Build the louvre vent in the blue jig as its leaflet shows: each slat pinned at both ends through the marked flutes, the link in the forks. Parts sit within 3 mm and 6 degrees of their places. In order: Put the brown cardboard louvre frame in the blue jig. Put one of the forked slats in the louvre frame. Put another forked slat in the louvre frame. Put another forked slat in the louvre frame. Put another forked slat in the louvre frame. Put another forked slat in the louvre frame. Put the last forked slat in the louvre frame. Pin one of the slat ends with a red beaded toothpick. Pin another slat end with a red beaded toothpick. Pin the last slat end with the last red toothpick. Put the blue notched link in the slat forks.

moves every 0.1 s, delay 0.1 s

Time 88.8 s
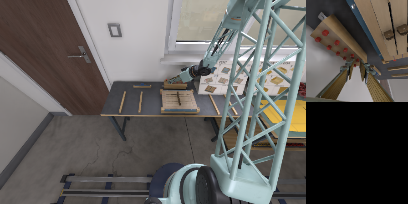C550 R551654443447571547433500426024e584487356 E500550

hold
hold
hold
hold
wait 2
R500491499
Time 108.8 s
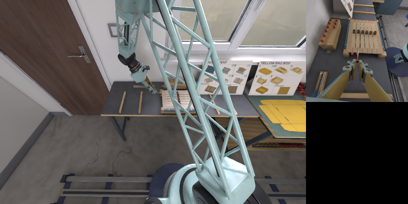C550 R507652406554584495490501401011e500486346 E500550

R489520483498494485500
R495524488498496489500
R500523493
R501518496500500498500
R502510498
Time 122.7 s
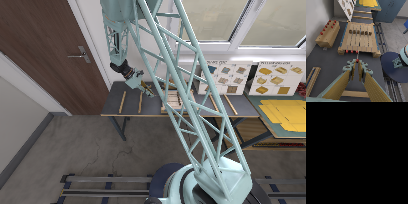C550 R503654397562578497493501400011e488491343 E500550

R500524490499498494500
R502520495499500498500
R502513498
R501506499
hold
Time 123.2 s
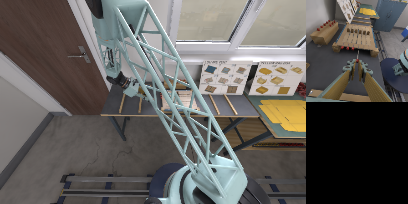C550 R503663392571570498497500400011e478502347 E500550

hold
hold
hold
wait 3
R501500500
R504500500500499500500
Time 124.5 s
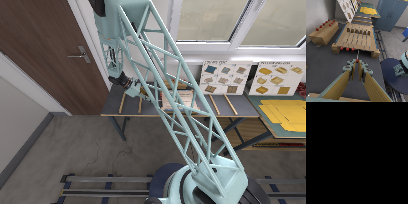C550 R505664392570571498498500400011e480501347 E500550

R506500500
R506499500
R506500500
R506500500
R506500500
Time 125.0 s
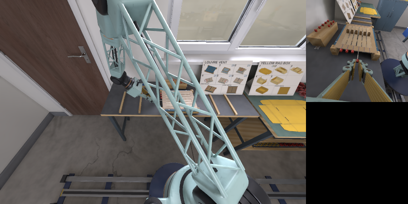C550 R509664392570571498497500400011e481500348 E500550

R506500500
R506500500
R506500500
R506500500
R505500500
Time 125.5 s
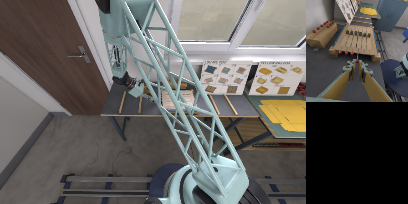C550 R512664392570571498498500400011e483500348 E500550

R505500500
R506500500
R507500500
R507500500
R506499500
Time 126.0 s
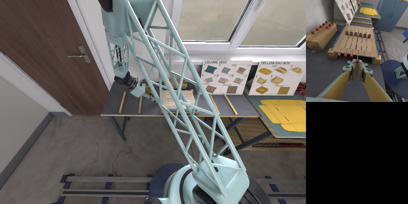C550 R515664392570571498498500400011e485499349 E500550

R506499500
R506500500
R506501500
R506500500
R506500500
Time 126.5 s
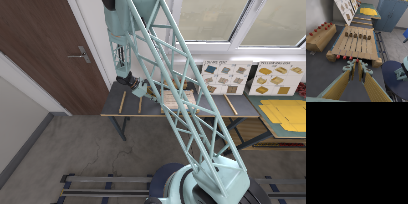C550 R518664392570571498497500400011e487498349 E500550

R505500500
R505500500
hold
R502500500
hold
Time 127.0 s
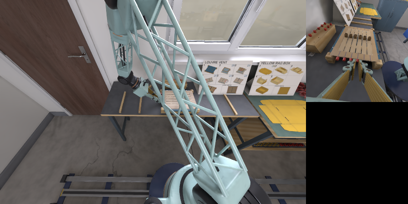C550 R520664392570571498497500400011e488498350 E500550

hold
R500500500
hold
hold
hold
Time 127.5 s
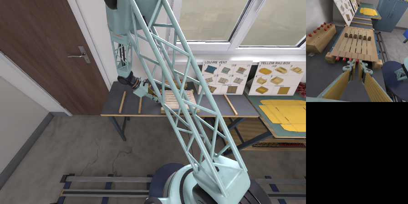C550 R520664392570571498497500400011e488498350 E500550

R500500500
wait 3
R500500500500500500510
R500500500500500500504
hold
hold
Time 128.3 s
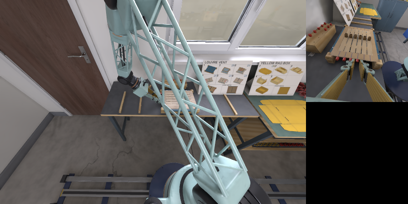C550 R520664392570571498497500400019e488498350 E500550

hold
hold
hold
R497495500
R494489500
R494477500
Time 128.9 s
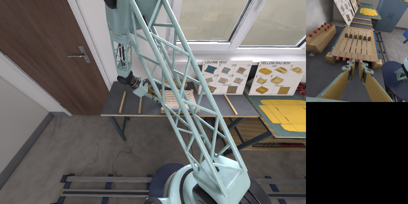C550 R519662392570571498498500400015e488497349 E500550

R498469502500500501509
R502470506501502505500
R506480512501504509500
R511490519501507514500
R514495524502508519500
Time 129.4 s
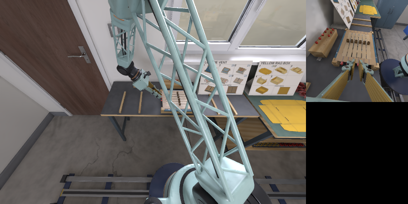C550 R520650395564577497494501400020e496486343 E500550

R517497529502509523500
R517497532503510526500
R518497536504511527500
R519497536506511527500
R518496536507511527500
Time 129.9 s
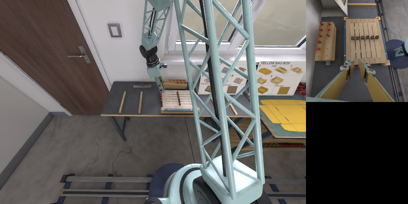C550 R528649411527596494476500403024e523477345 E500550

R518496533508510525500
R517497531508509523500
R516497528509509521500
R515497527509509520500
R514497526509508518500
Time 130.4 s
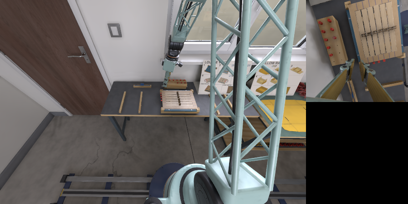C550 R537647427489599505459500409024e548474346 E500550

R513498526509508517500
R512497524510508516500
R512497522510508515500
R513498522510508515500
R513498523510508515500
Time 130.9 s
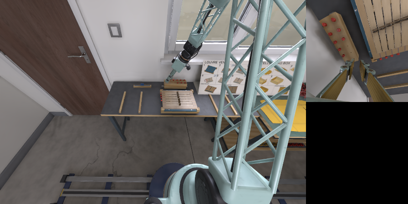C550 R543645439465591523447501415024e565475347 E500550

R513498524510508515500
R512498523510508515500
R512500521510508514500
R510505517508506511500
R507510513506505508500
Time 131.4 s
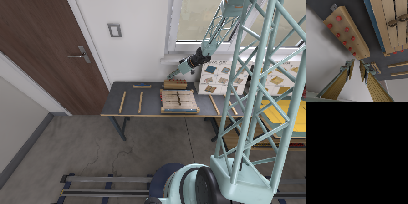C550 R550645450450576542436500423024e578481352 E500550

R503513507504503505500
R501511502
R500506500
hold
hold
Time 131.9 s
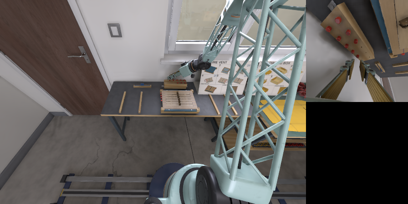C550 R551649453447571547434500425024e583486357 E500550

hold
hold
R500503500
R501507500
R501510500
R500510499
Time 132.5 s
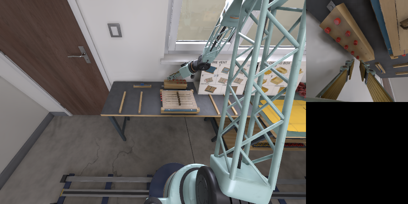C550 R551651453447571547433500425024e583487357 E500550

R500509499
R500507500
hold
hold
R500500500500500500476
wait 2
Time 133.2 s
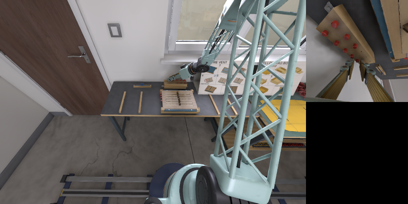C550 R551654452447571547434500425024e584490360 E500550

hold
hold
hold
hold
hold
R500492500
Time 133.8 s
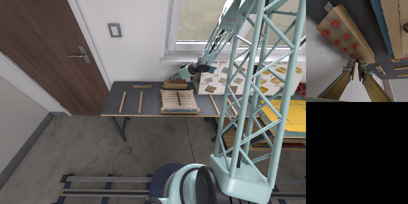C550 R551654452447571547434500425011e584490360 E500550

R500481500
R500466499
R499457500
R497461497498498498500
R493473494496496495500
